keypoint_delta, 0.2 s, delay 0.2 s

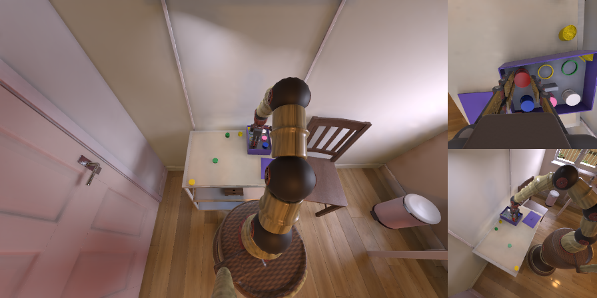R 217 857 642, 0 100 0, 16 0 99, 38. Base. Camera 951, 0 83 56, 100 0 0

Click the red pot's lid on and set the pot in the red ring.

R499509499507499538495499464 B500500500
